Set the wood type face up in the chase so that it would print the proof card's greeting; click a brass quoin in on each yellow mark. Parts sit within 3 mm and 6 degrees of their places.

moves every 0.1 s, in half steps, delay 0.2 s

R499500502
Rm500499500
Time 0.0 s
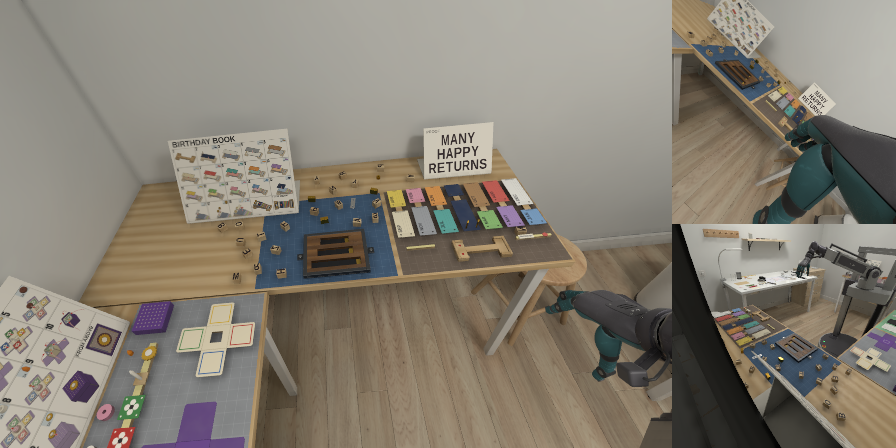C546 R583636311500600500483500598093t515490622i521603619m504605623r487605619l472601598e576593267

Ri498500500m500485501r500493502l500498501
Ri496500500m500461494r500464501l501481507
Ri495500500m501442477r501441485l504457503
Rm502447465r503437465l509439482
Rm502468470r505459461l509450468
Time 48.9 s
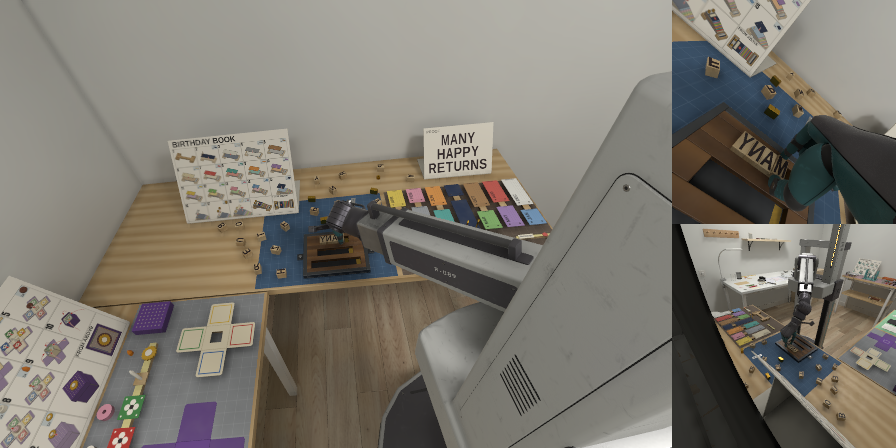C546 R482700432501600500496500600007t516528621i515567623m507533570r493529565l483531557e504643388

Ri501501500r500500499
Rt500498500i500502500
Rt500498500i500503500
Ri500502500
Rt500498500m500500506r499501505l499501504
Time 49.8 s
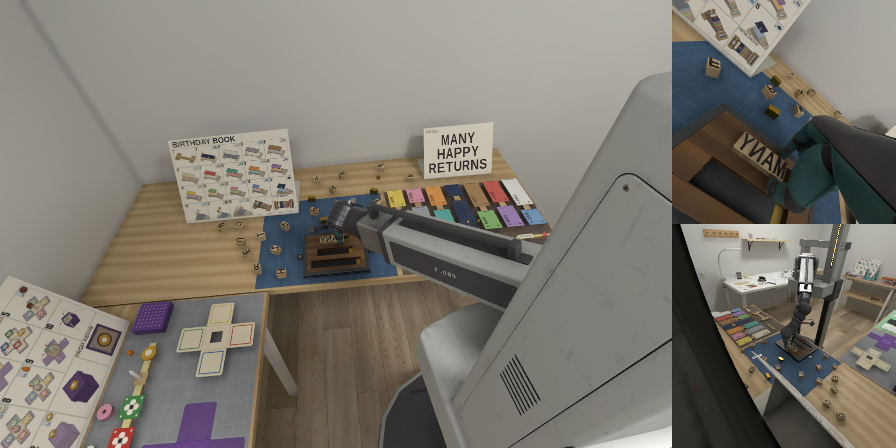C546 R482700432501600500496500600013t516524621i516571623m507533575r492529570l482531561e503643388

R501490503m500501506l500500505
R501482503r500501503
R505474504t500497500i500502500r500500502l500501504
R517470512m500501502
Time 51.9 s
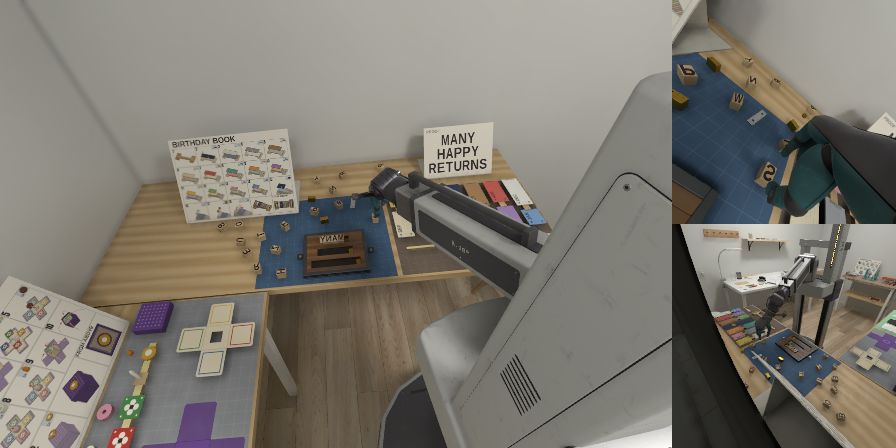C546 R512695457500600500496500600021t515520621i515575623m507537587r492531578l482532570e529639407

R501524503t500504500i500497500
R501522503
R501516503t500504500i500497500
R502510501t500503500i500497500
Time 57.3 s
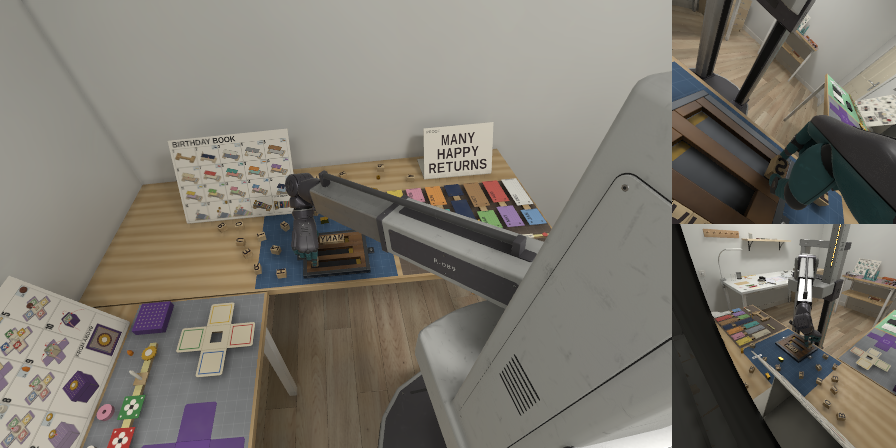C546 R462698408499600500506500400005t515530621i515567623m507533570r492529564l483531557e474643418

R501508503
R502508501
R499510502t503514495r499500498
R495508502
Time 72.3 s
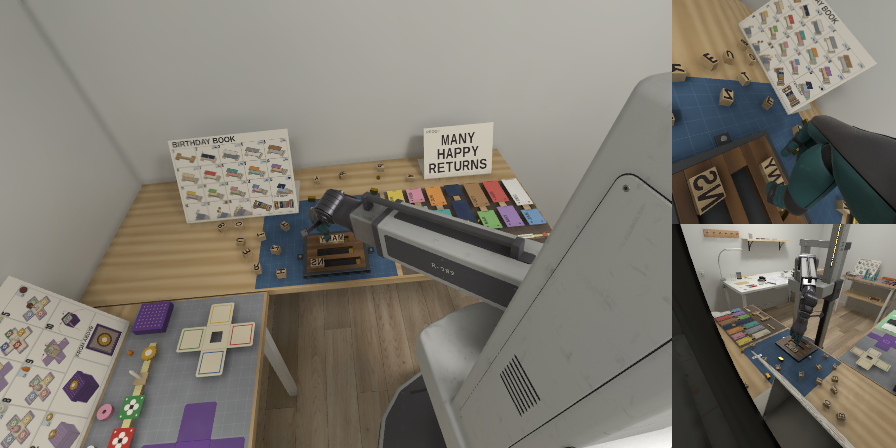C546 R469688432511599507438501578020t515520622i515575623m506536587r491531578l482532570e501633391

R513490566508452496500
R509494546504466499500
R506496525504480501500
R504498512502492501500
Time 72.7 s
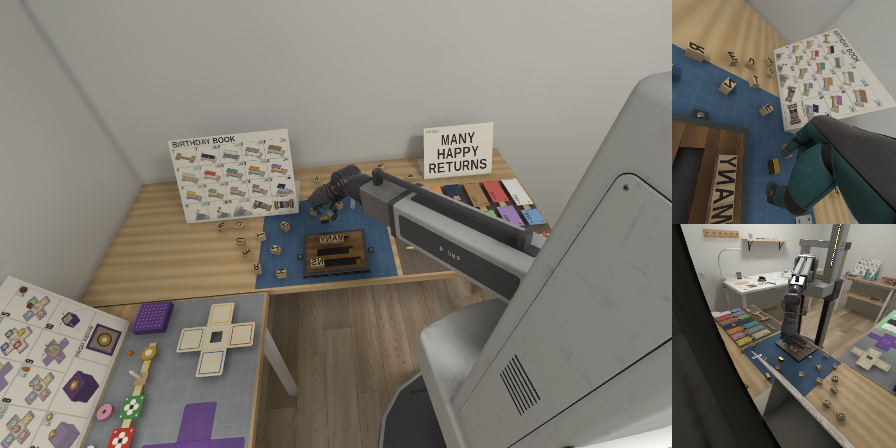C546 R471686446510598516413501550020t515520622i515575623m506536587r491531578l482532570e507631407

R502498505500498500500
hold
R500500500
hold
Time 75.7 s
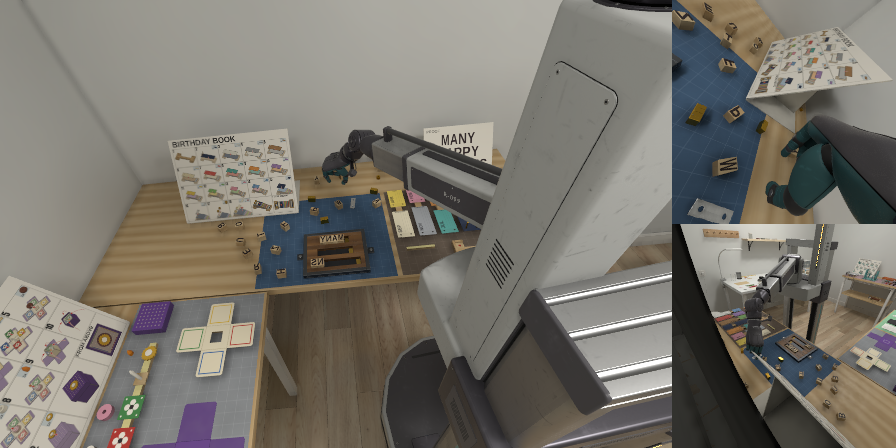C546 R480687492505597524402500518020t515520622i515575623m506536587r491531578l482532570e519634460

R523520593514428503500
R520520577509440503500
R515520558507456505500
R512516538506472502500
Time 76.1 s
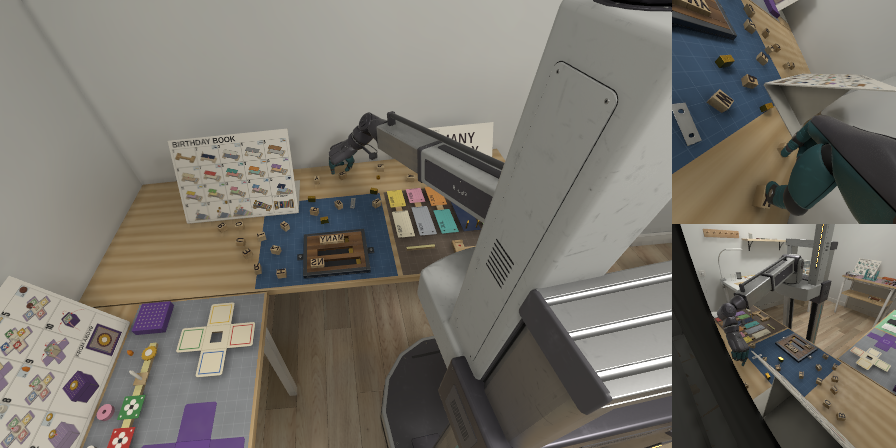C546 R483691510490594532405500470020t515520622i515575623m506536587r491531578l482532570e524638483

R506510519502486501500
R504504508
R503502503500500500500
R502500501
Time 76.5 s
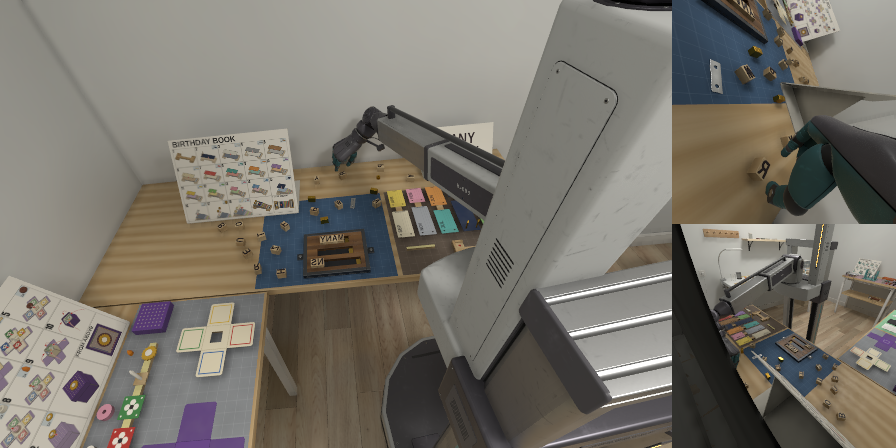C546 R485694519480593532415500447020t515520622i515575623m506536587r491531578l482532570e526642498

R502500501500500500500
hold
R501504498
R499512496
R501518498
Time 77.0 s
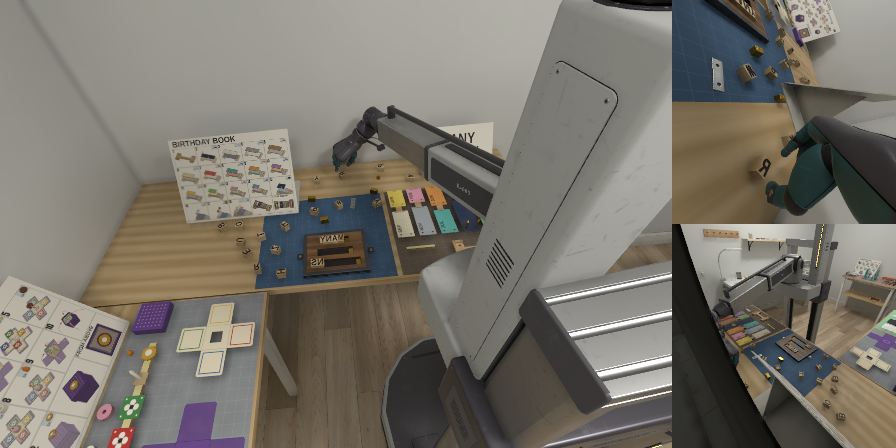C546 R485695519480593532415500447020t515520622i515575623m506536587r491531578l482532570e526643497

R500522500t500502500i500499500
R502522501t500505500i500496500
R503522499t500505500
R503518499t500505500i500496500
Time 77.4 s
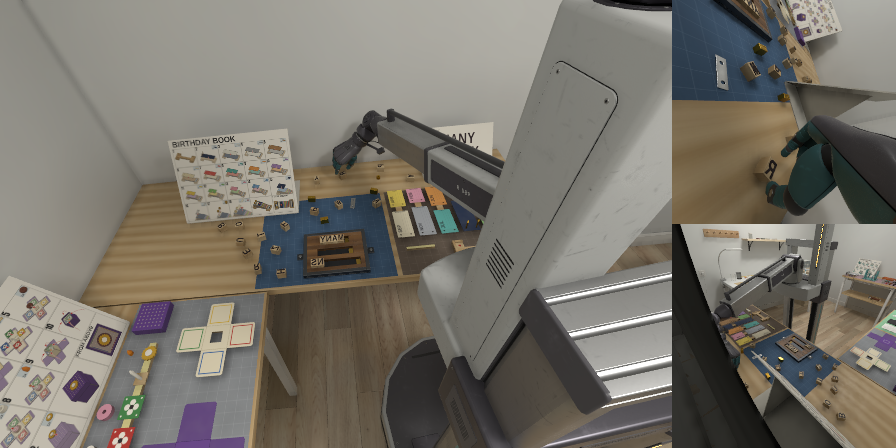C546 R485698518480593532415500447020t515520622i515574623m506536587r491531578l482532570e526645497

R502510501t500504500i500496500
R501504503t500504500i500496500
Rt500504500i500495500
Rt500504500i500497500
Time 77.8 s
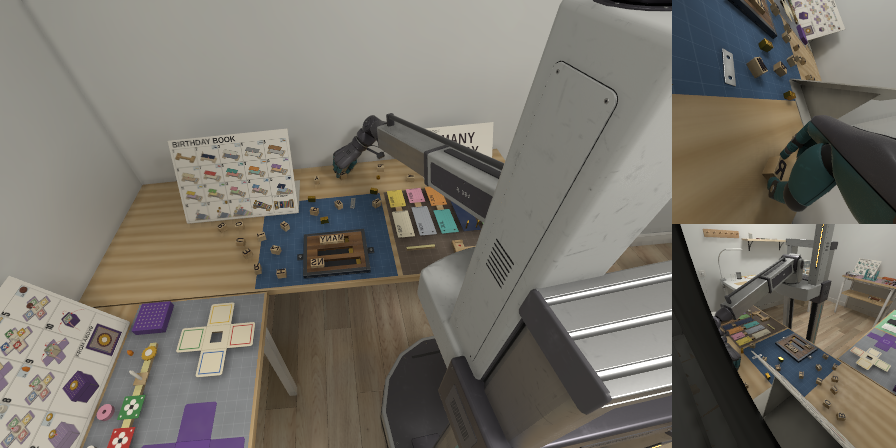C546 R485702518480593532415500447011t515526622i515569623m506536587r491531578l482532570e526649497

Rt501505498i501493499m500500499r500500499l501500500
Rt501512496i502487498m500498496r500499496l501500497
Rt502518493i503480495l502499496
Rm500498496r500499496
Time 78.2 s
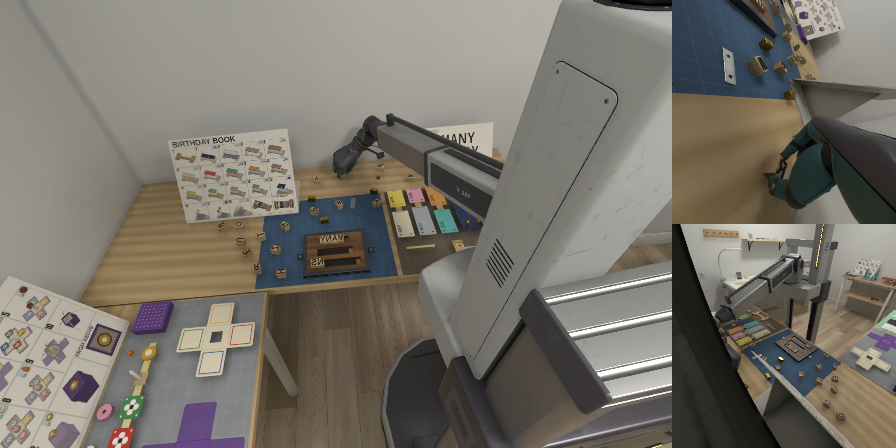C546 R485703518480593532415500447008t515528622i515567623m506536586r491531578l482532569e526649497

Rt502519494i503480495m500498496r500499496l502500496
Ri503481495m500498496r500499496l501500496
R502494501m500499496r500499496
R501486498m500499496r500499496l501499496
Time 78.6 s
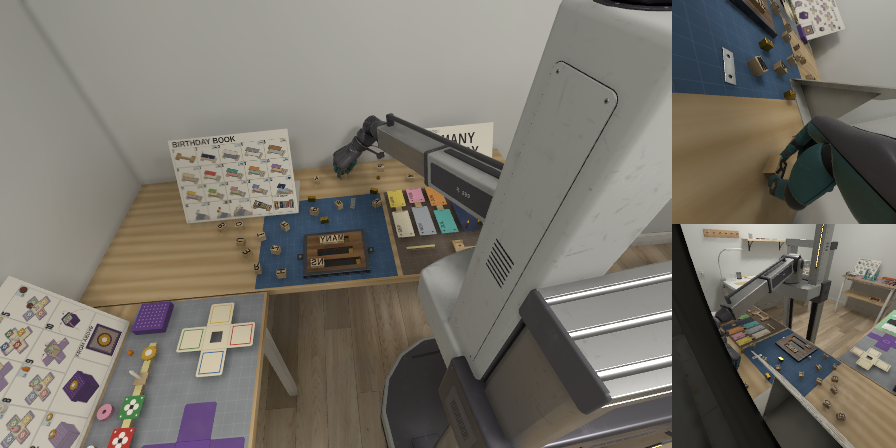C546 R485703518480593532415500447006t516528622i516566623m507533580r491530573l483531564e526649497

R500474494500504500500m500499496r500499496l501500496
R499464485500508500500m500499496r500499496
R497458465500518500500m500499496r500499496l500500497
R493458442500532500500m500499496r500500496
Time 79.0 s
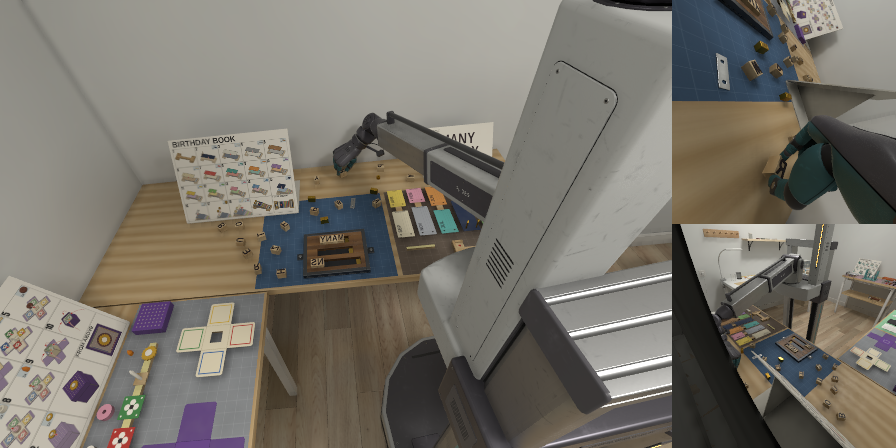C546 R485698517481593532414500449006t516528622i516566623m507532576r492529569l484531560e526646496

R487460415500546500500
R486466395500556500500m500500497r500500497
R485476385500562500500
R485484380500564500500
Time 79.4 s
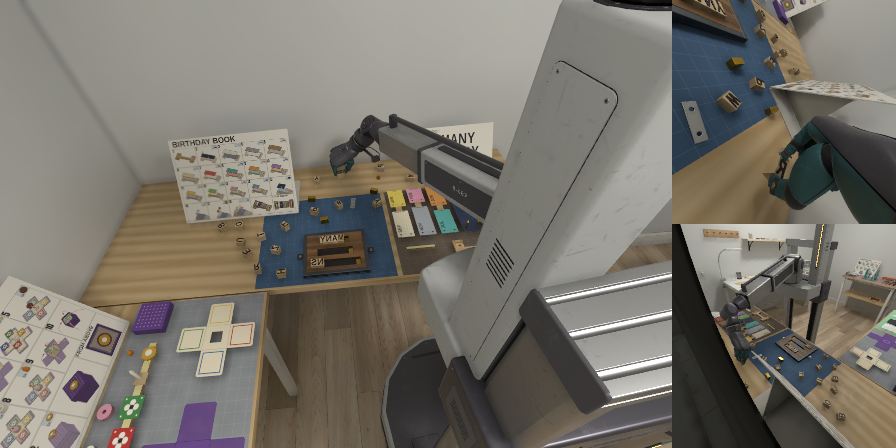C546 R482689499493593537402500481005t515528622i516566623m507531572r492529566l483531557e524636467

R484490382500564500500
R484494384498564499500
R483498386498564499500
R484500384500564500500
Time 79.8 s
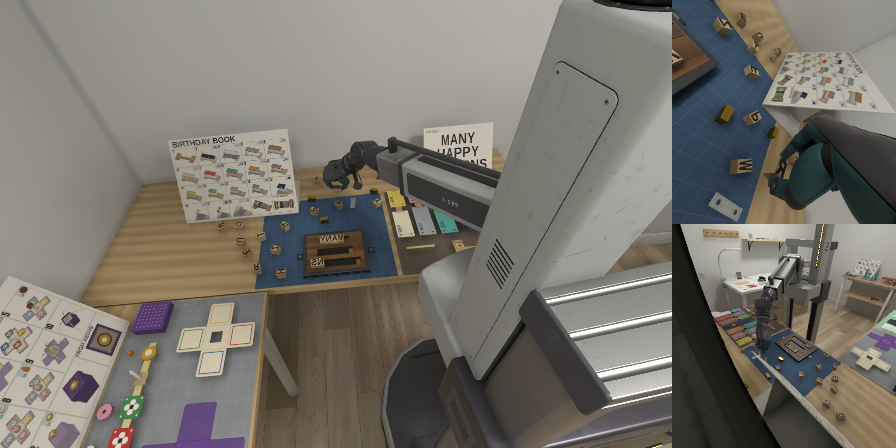C546 R479686472511593535405500530005t515528622i516566623m507532571r492528565l483531557e517633431

R484502384501564498500
R484504384499566497500
R484506384499568497500
R485510387499568497500
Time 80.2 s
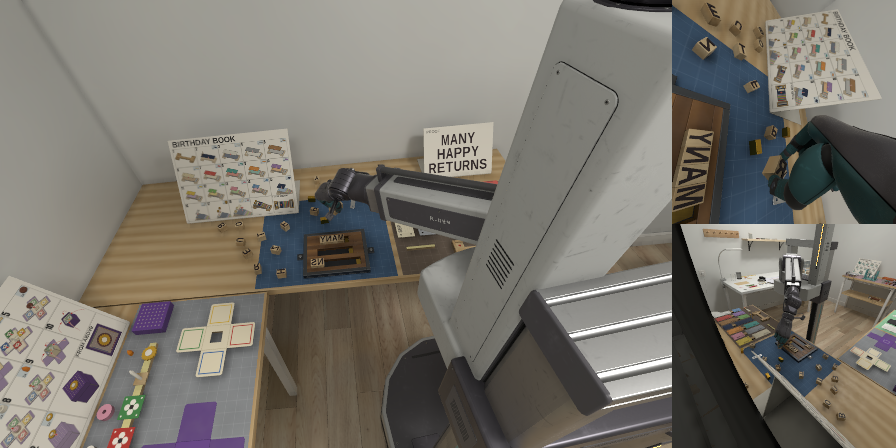C546 R476686449525593528426500567005t515528622i516566623m507532571r492528565l483531557e509633408

R485518391499566497500
R487524394499562497500
R489524411497552497500
R492524433497540497500
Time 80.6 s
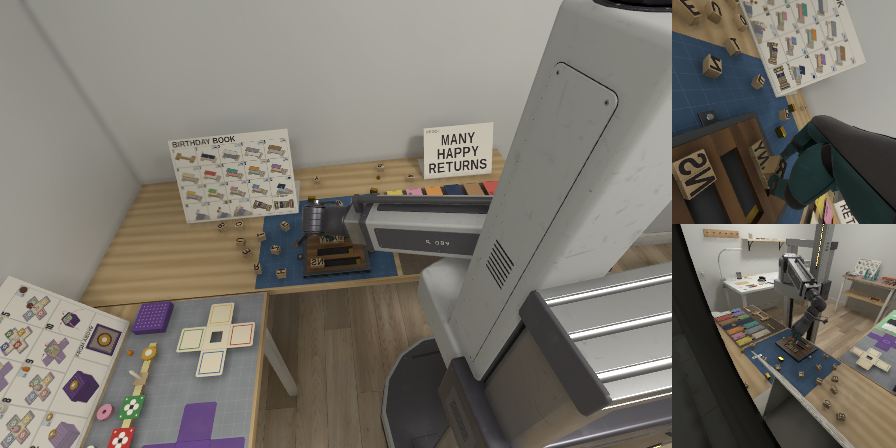C546 R473689423534593513467499594005t515528622i516566623m507532571r492528565l483531557e493635385

R496520458496528499500
R498516480496516499500
R500508494
hold
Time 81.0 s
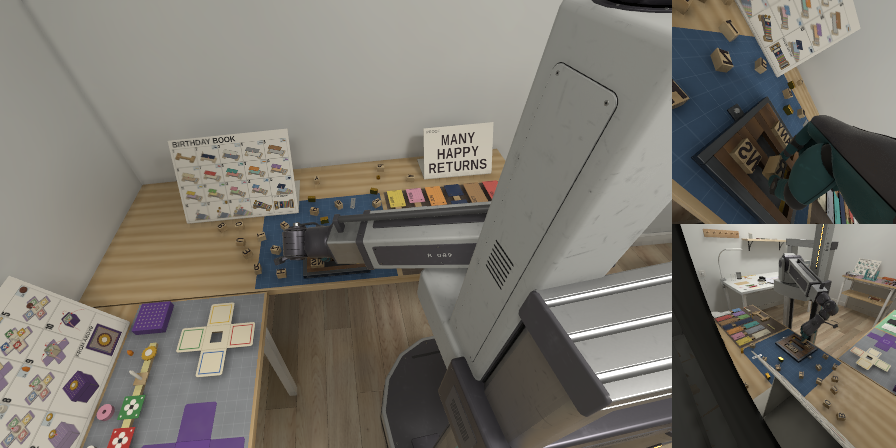C546 R471694409536593504493499600005t515528622i516566623m507532571r492528565l483531557e482640374

hold
R501500503
R501500503498500499500
R501504503498502499500
R501508504499504497500
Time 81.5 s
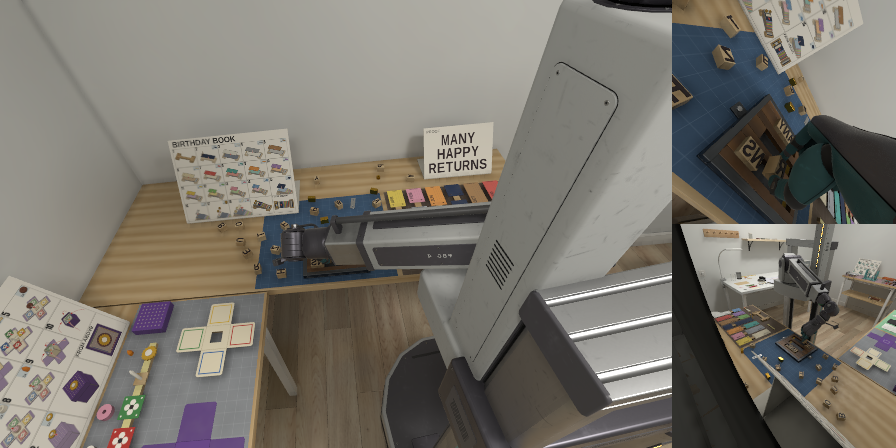C546 R471694409537593503494500600005t515528622i516566623m507532571r492528565l483531557e482640374

R501510504
R499510502
R502508501
R501508503
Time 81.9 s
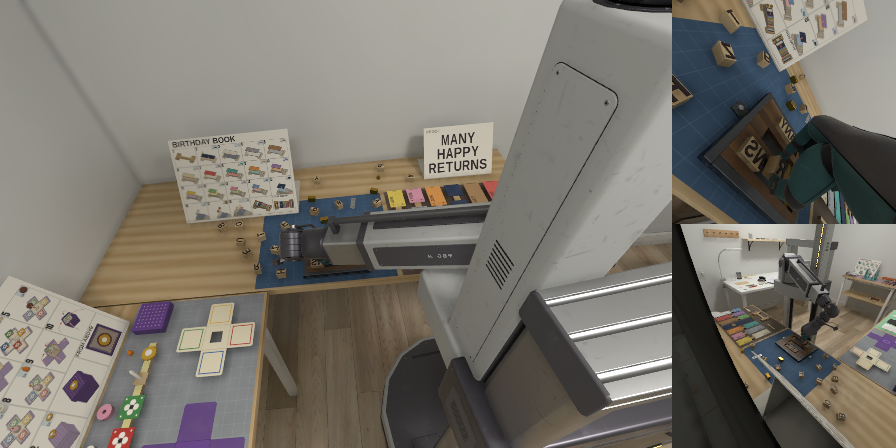C546 R471696409538592501496500600005t515528622i516566623m507532571r492528565l483531557e480641375

R501510503
R501510503
R502508501
R501510503
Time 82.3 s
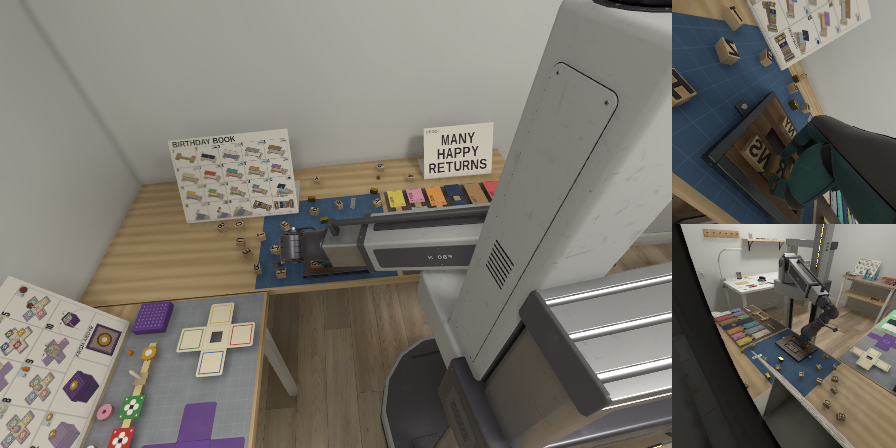C546 R471698409538592501496500600005t515528622i516566623m507532571r492528565l483531557e480643375

R499510504
R495506502
R496504501
hold
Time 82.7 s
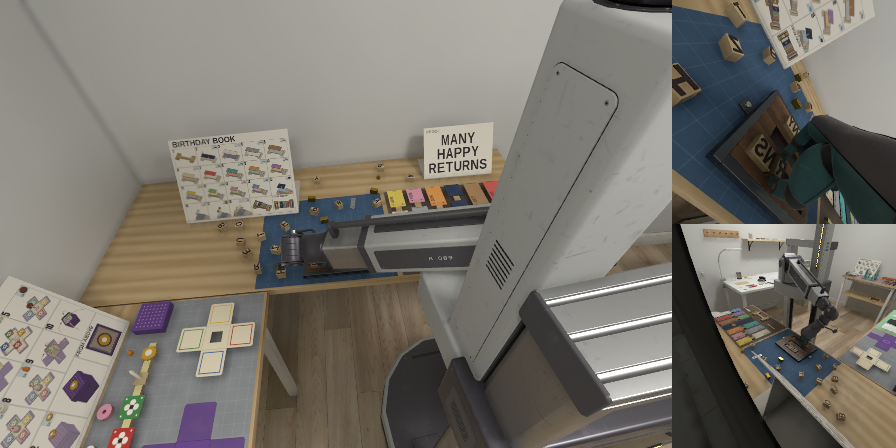C546 R471700409538592501496500600006t515528622i516565623m507532571r492528565l483531557e480645375

hold
Rt504516495i502485497m500501499
R499500502t502507498i501494499r500500499
Rt500499500i500499500m500500501r500499500
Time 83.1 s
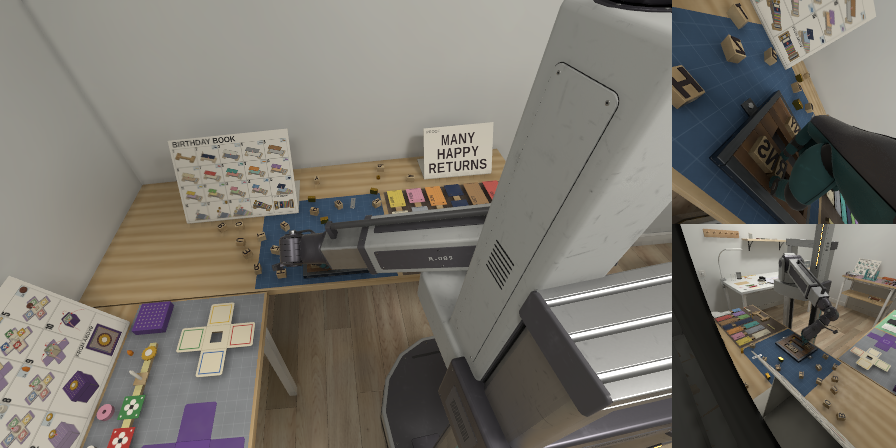C546 R470701409538592501496501600005t514528622i516565623m507532571r492528565l483531557e479645375

Ri500501500m500499501r499500500
Rt500499500i500501500r500500499
Ri500501500r500501500
Rt500498500i500502500
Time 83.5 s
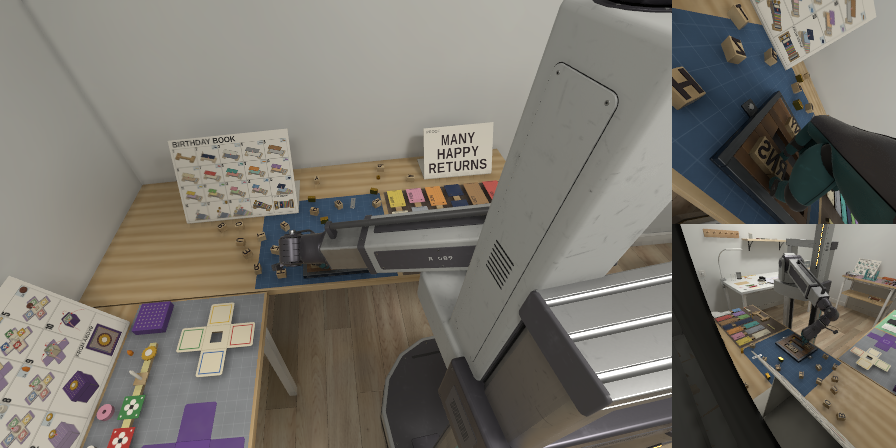C546 R470701409538592501496501600008t514526622i516567623m507532571r492528566l483531557e479645375

Ri500502500
Rt500497500r500500499
Rt501498500
Rt501498500
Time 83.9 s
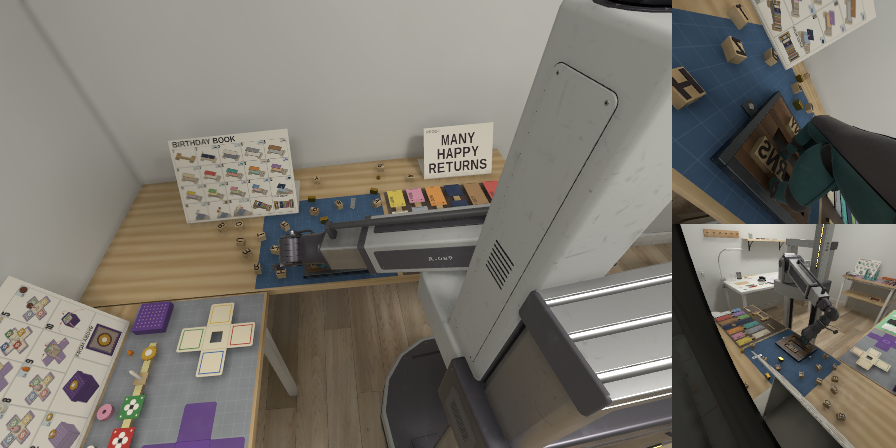C546 R470701409538592501496500600010t513525622i516569623m507532571r492529566l483531557e479645375

hold
R501498503
R501496503
R501490503m500501503r500500503l500500502
R501482503m500502509r500501505l499500508
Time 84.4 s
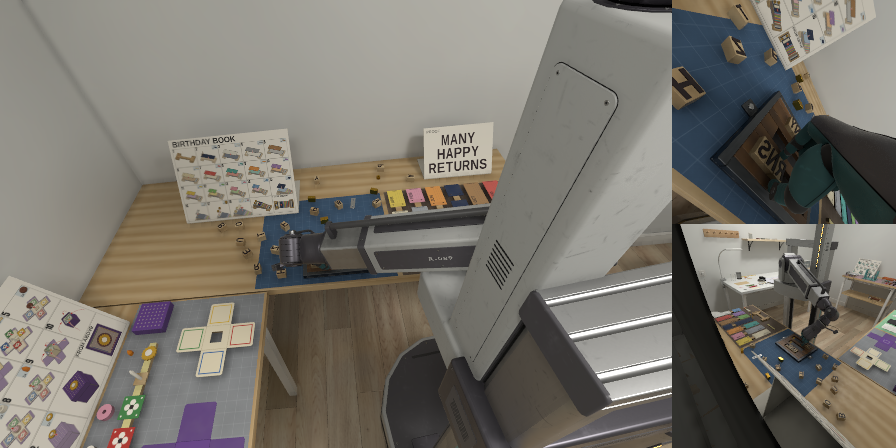C546 R470701409538592501496500600012t514523622i516569623m507531571r492528566l483531557e479645375

R499474504499498502500t500501500i499501500m500502509r500501505l499500506
R487466508499492504500t501497500i500505500m500501506r500501504l500500506
R470462513501484504500m500501503r499501503l500501506
R446462521499470508500i500505500m500501503r499501503l500501506
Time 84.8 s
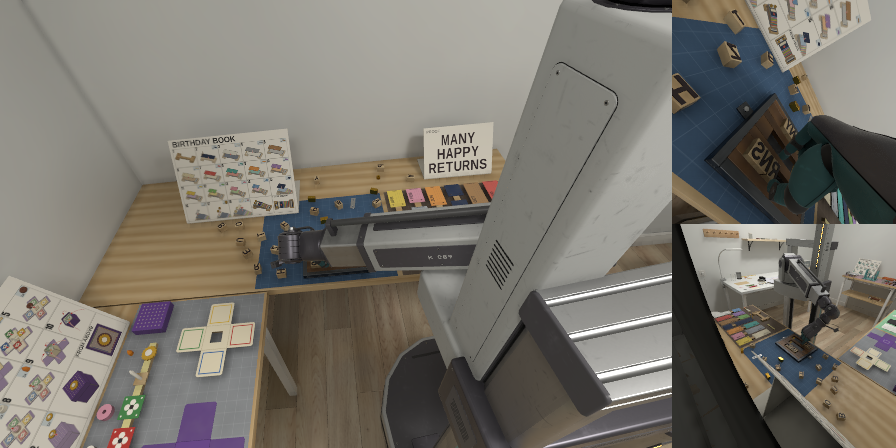C546 R469696409537593502494501600013t514523622i515570623m507533579r492529571l482531563e479640375

R424466530498456512500r499501503l500502505
R406474539495444515500m500501503r500501503l500501502
R392482542491436518500m499501503r500501503l500501502
R386488547491434518500m499501503l500501502
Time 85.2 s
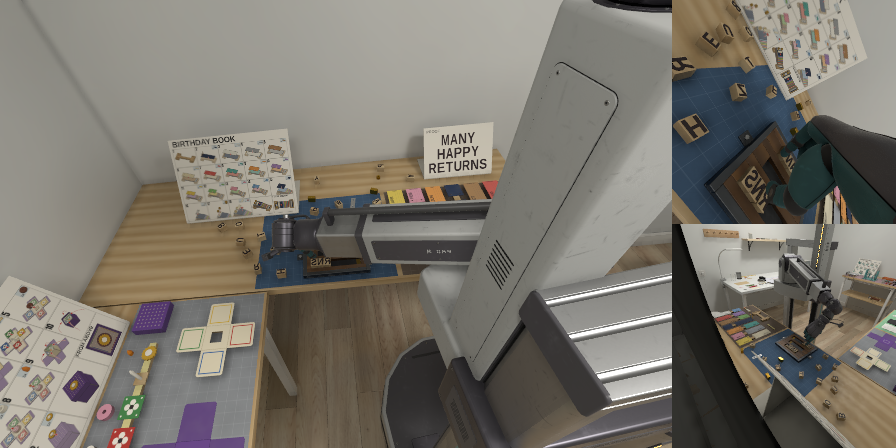C546 R457689413532595508473501596019t515520622i515575623m507534582r491530575l482531568e477635377

R383496548490434518500m500501503r500500501
R383502548488434517500m500501502
R385506551486434516500
R387512551484434516500
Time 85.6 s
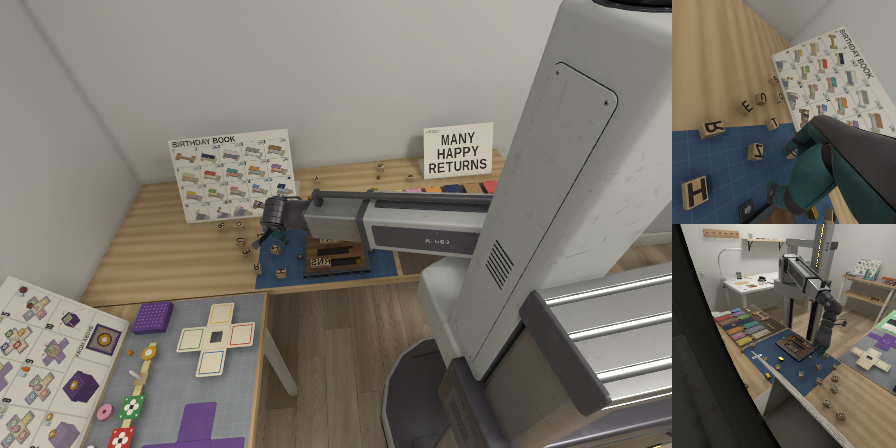C546 R432686423516598512431502572020t515520622i515575623m506535585r491531578l482532570e469632391

R392520549483438513500
R410526540486450510500
R432526531489462507500
R459520520492476506500
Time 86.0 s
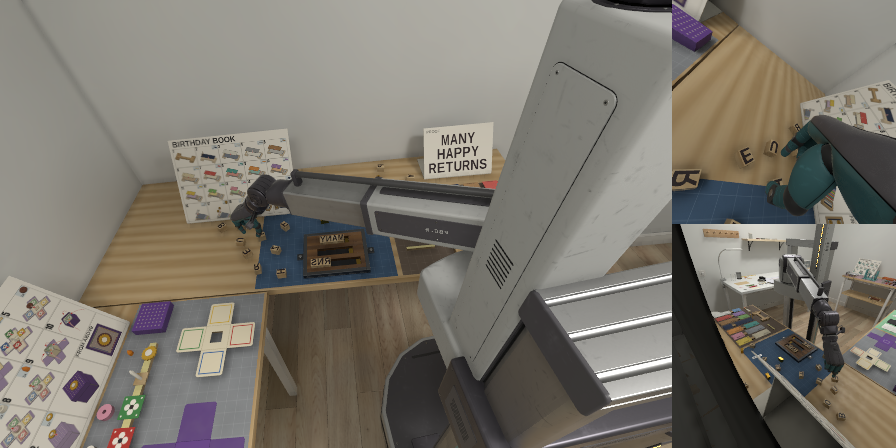C546 R406689433504600506405502531020t515520622i515575623m506536587r491531578l482533570e455635414

R480514510494486504500
R494508506
hold
hold
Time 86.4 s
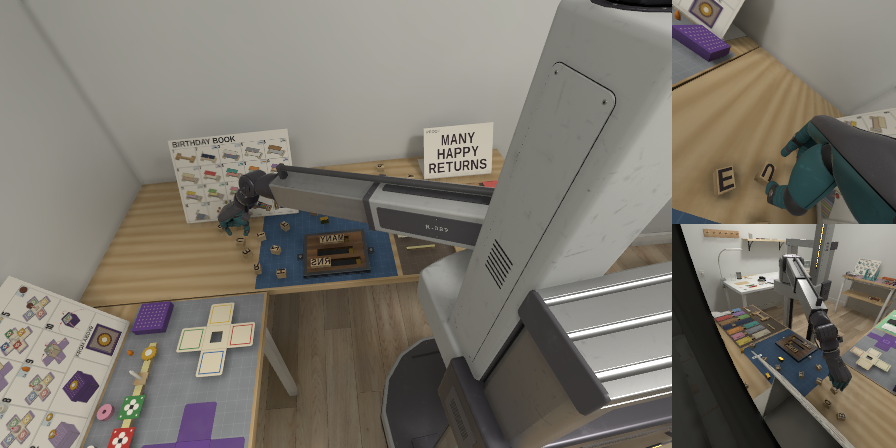C546 R395694437500600500401500510020t515520622i515575623m506536587r491531578l482533570e446639426

hold
R500506500
R500512500500502500500
R500518500
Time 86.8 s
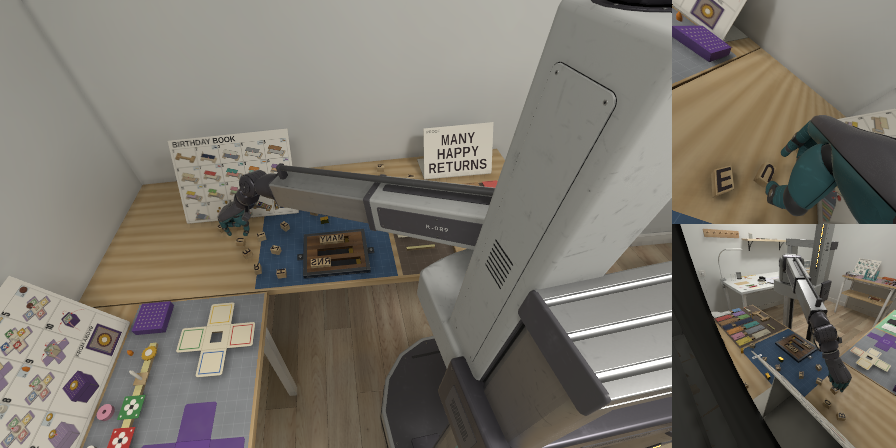C546 R395695437500600500400500510020t515520622i515575623m506536587r491531578l482533570e445640426

R500522500t500501500i500494500
R502522501t500505500i500491499
R502520501500502500500i500491499
R501516503i500493499
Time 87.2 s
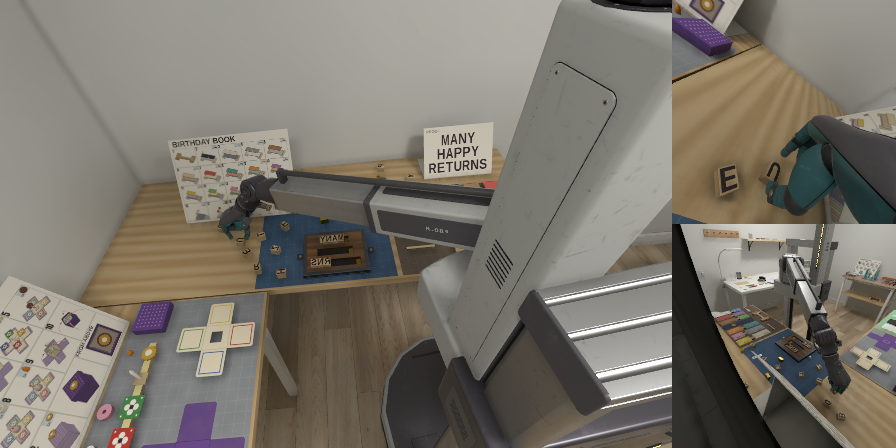C546 R395699437500600500401500511019t515521622i515573623m506536587r491531578l482533570e445643426

R501512503t500504500i500499500
Rt500499500
Rt500505499i500499500m500500499r500500499
Rt501511497i501491498m500499496r500499496l501499497
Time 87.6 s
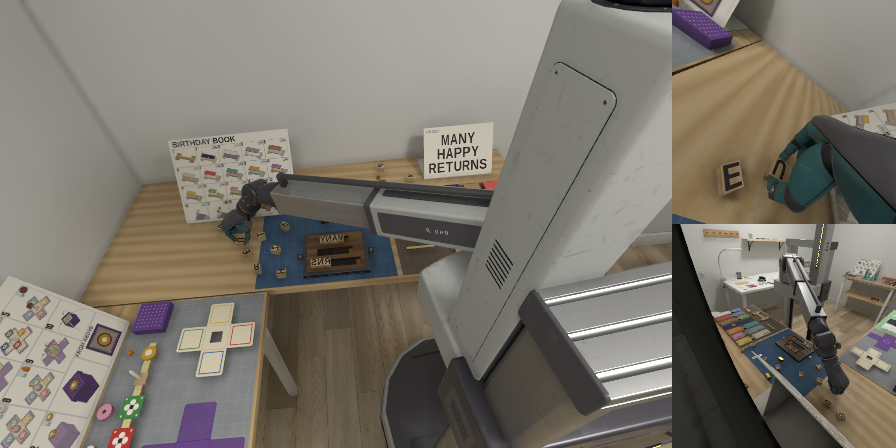C546 R395702437500600500401500512011t515525622i515566623m506536587r491531578l482533570e445647425

Rt501519494i502483496m500498496l502499496
Rt501517495m500498496r500499496
Rm500498496r500499496l502500496
Rm500498496r500499496l501499496
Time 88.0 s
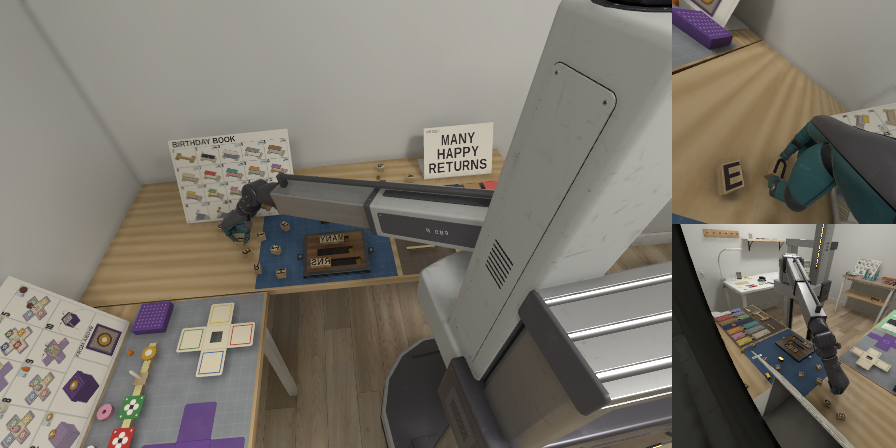C546 R395702437500600500401500512007t515528621i515565622m506534583r491530575l483532566e445647425

Rm500499496r500499496
Rt502516495m500499496r500499496l501499496
Rm501499496r500499496l501500496
Rm501499496r500499496
Rm500499496r500499496l500500498
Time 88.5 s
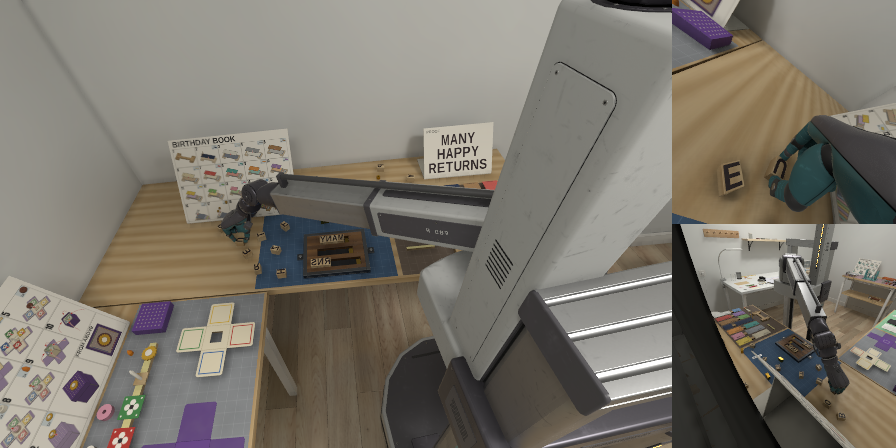C546 R395702437500600500401500512006t515528621i515565622m506533578r492529571l484530561e445647425

R501498503m500499496r500500496l500500498
hold
Rm500500497r500500497
R502498501
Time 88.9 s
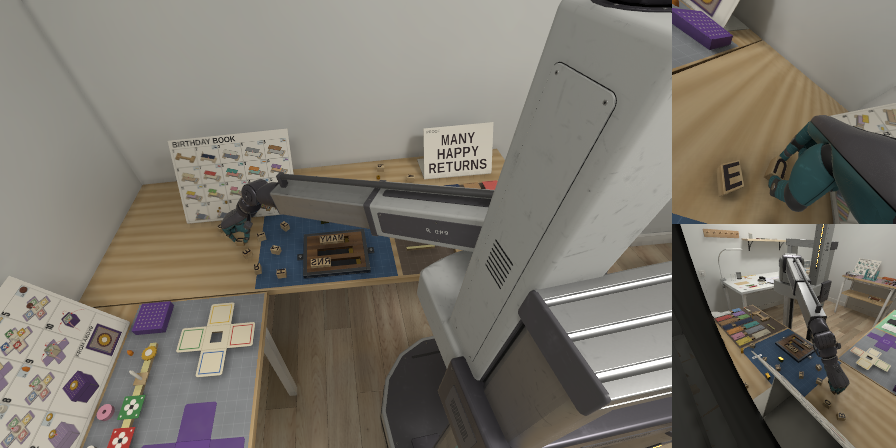C546 R395702437500600500401500512006t515528621i515565622m507532573r492528567l483531557e445647425

R502496501m500501498r500500497
R502494501
R501488503
R501478503
R506470500500496500500
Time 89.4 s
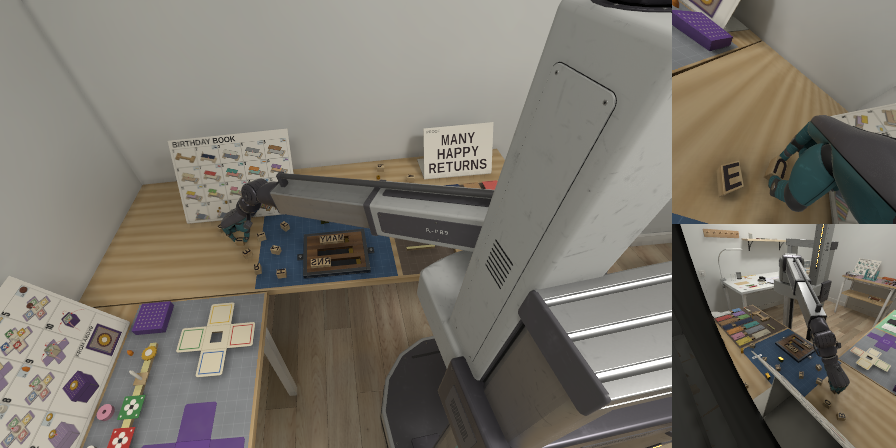C546 R395701437500600500401500512006t515528621i515565622m507533570r492528565l483531556e445646425

R518462496500490500500
R536460489500478500500
R557460482498464499500
R581464475498452499500
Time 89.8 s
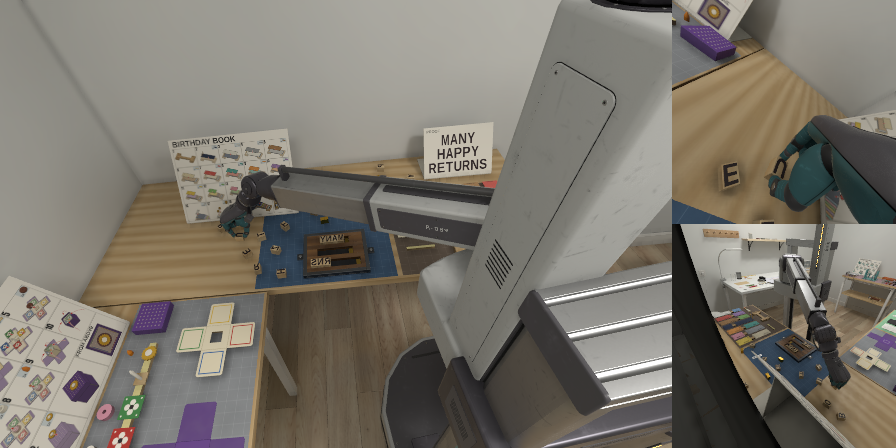C546 R399693435500600501400500503006t515528621i515565622m507533570r492528565l483531556e449639426

R600470469500440500500
R613478463498432499500
R617486463498430499500
R619492463498428499500
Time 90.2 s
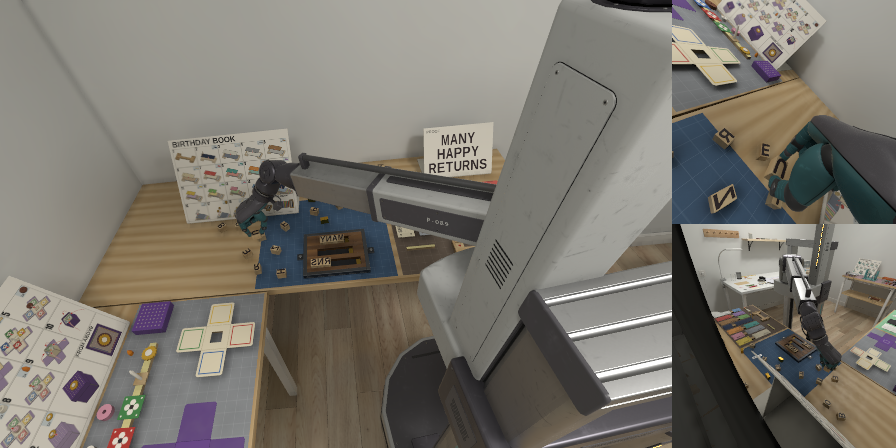C546 R420687428500600501408500460006t515528621i515565622m507533570r492528565l483531556e465633428

R617498463496426499500
R620502461497426497500
R620508461499426497500
R615514462499430497500
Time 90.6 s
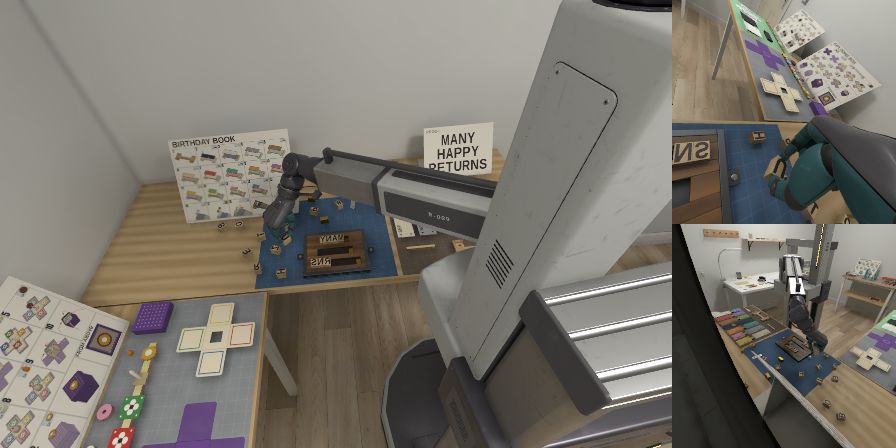C546 R443686420499600501437500422006t515528621i515565622m507533570r492528565l483531556e476632429

R610522464497434497500
R595526470497440497500
R574526477499454497500
R551522486499468497500
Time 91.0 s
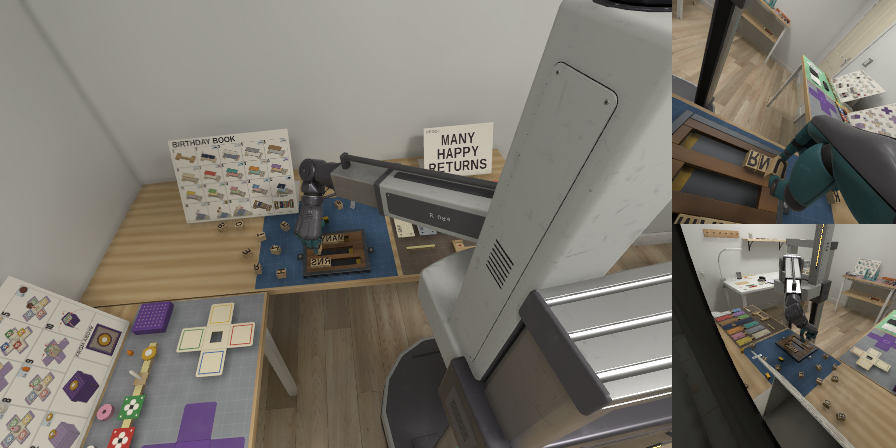C546 R467690412498600500484500401006t515528621i515565622m507533570r492528565l483531556e487634425

R530516494499482497500
R513512498
R504504501501498498500
R501500503
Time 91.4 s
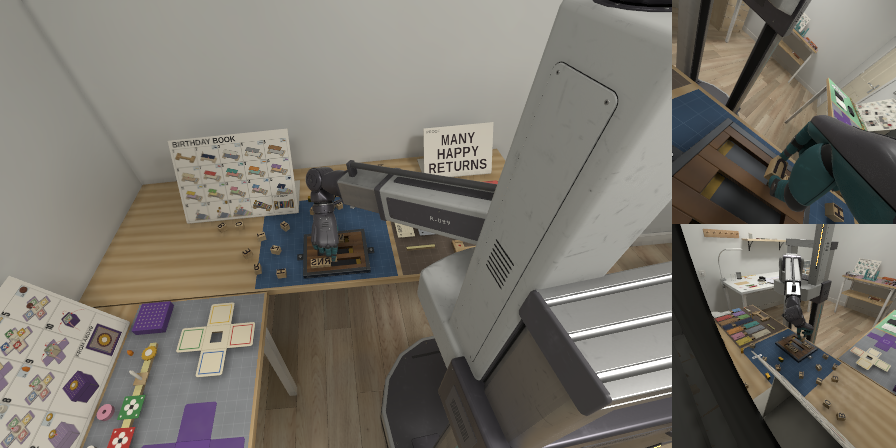C546 R477694409499600500505500400006t515528621i515565622m507533570r492528565l483531556e492638422

hold
hold
R502502501
R500506500498502499500
R500508500
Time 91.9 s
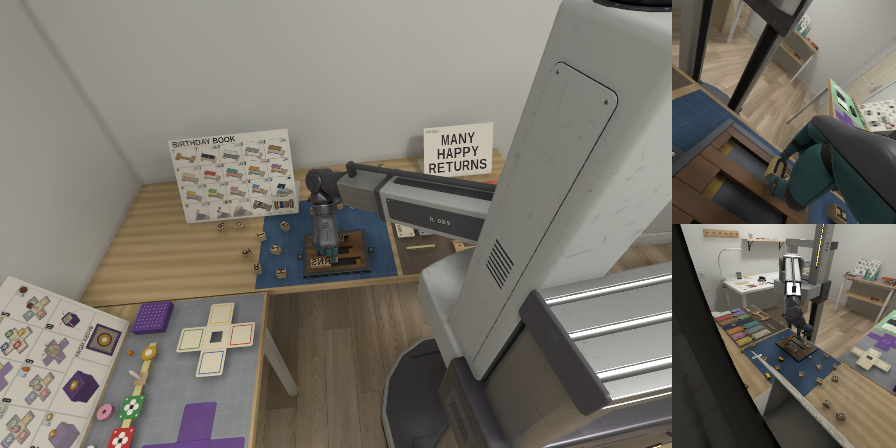C546 R477694409500600500505500400006t515528621i515565622m507533570r492528565l483531556e491639421

R501510503
R501510503
R501508503
R502508501
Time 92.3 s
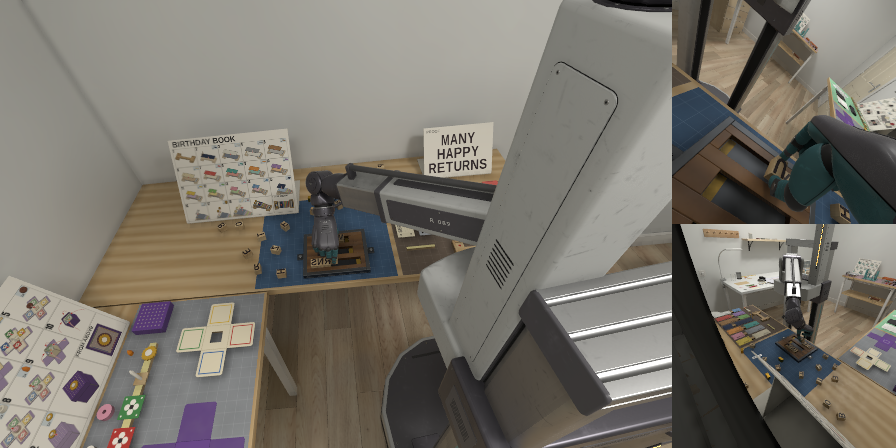C546 R477697409500600499504499400006t515528621i515565622m507533570r492528565l483531556e491640422

R502510501
R501510503
R501508503
R499508502
